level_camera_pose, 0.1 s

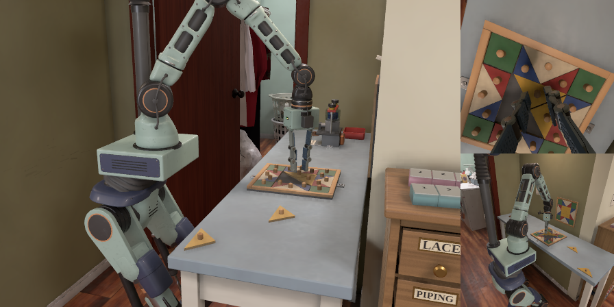R 218 416 1371, 0 100 0, 95 0 31, 28. Base. Camera 461, 0 27 96, 100 0 0
R554604593500600500595500531028 B500500500

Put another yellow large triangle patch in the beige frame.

R553600590
